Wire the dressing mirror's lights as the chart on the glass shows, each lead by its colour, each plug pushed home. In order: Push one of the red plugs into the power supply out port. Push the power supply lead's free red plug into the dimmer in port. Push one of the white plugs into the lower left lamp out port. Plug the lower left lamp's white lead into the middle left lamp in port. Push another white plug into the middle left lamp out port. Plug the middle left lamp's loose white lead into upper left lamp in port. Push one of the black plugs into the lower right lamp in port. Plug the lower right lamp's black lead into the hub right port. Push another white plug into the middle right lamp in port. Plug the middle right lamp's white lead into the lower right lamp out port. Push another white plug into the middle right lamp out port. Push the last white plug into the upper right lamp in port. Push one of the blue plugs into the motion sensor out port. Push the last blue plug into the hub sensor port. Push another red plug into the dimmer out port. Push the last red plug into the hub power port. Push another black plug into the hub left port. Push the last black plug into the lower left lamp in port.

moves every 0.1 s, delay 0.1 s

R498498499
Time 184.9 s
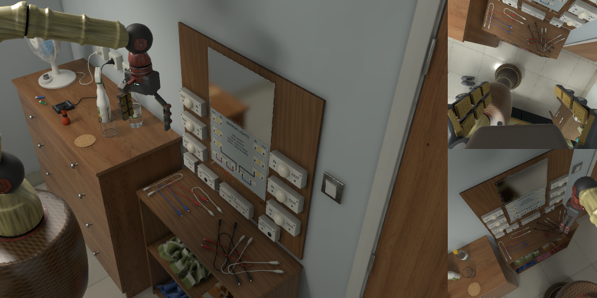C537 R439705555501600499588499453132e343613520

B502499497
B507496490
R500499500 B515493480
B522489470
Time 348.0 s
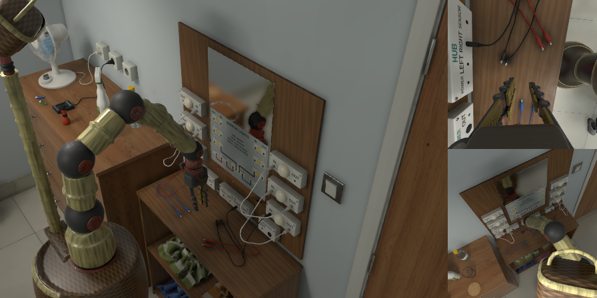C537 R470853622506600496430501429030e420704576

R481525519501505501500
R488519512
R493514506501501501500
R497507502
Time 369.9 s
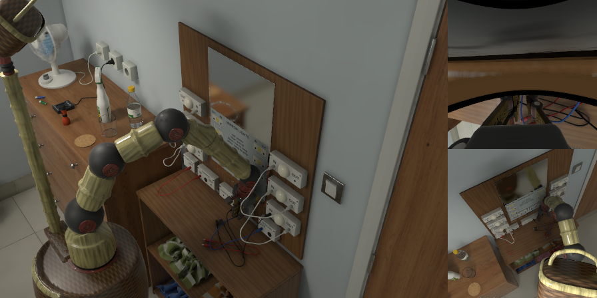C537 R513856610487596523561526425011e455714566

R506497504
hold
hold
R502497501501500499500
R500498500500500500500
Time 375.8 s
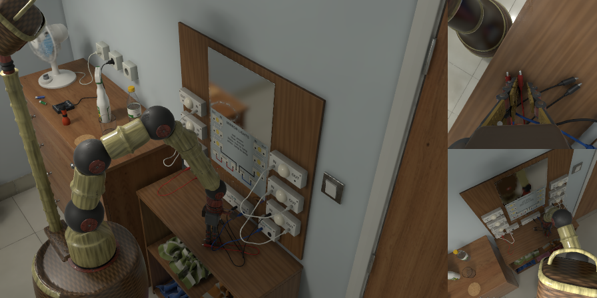C537 R485872591494600501526500597020e444712567

R500500500501500500480
hold
hold
hold
hold
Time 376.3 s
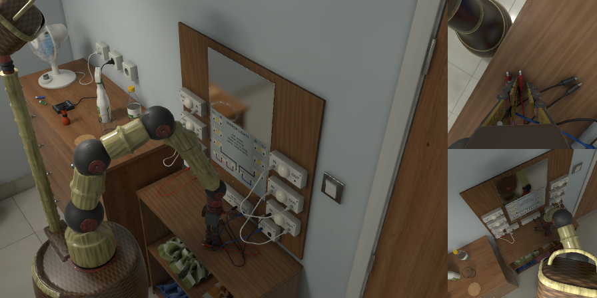C537 R485872591494600501526500597020e444712567

hold
hold
hold
hold
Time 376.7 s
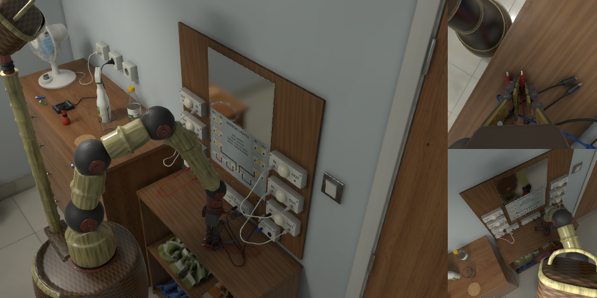C537 R486872591494600501526500597011e444712567

hold
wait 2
R491496504
R483492510
R482485518500500500500
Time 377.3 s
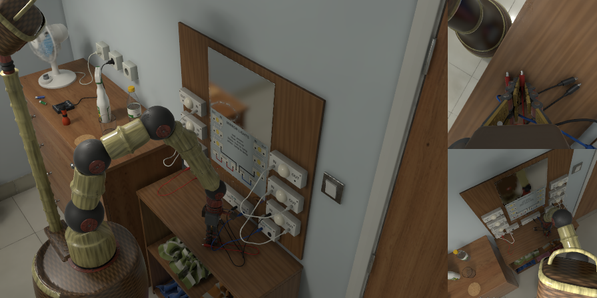C537 R484872592494600502526500597011e443712567

R487480526
R497476537
R505476544
R512476548
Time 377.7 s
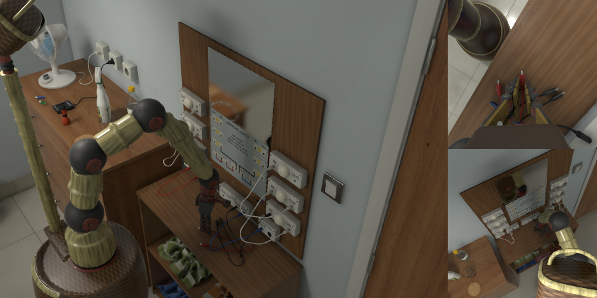C537 R480863606495600501526500597011e436707573

R513479546501502501500
R511485536501509500500
R506492524500516499500
R502496514500521499500
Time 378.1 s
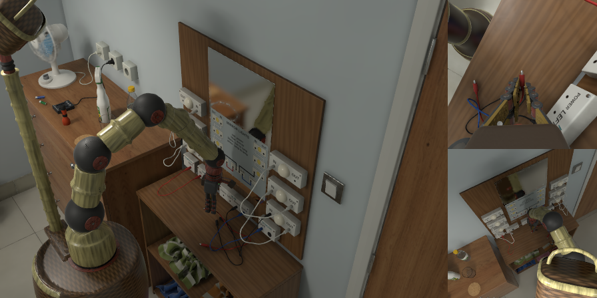C537 R485857623494600501534501594011e436708580

R501497509500522499500
R500499506500521499500
R500500505500520499500
R499500505500520499500
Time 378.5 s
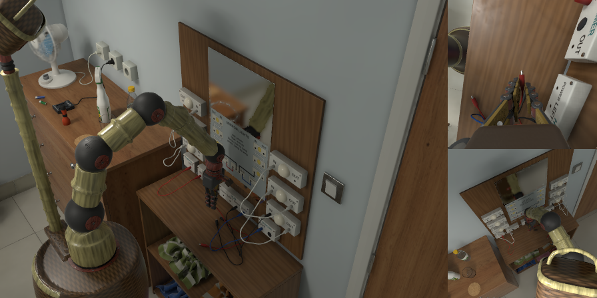C537 R485856627496600502559501581011e435708581

R498500505500521499500
R497500504500521499500
R497500504500522500500
R497500505501524500500
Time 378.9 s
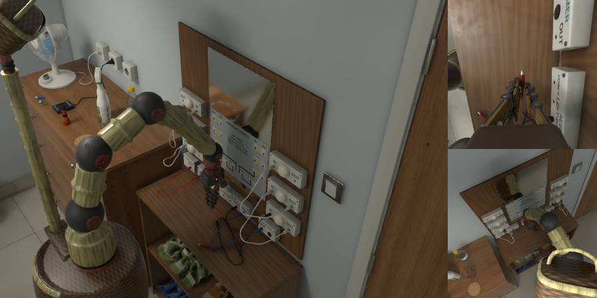C537 R485857630498600503581500559011e435709582

R496501505501525499500
R495501505500527499500
R494500505501528499500
R494500506501530500500
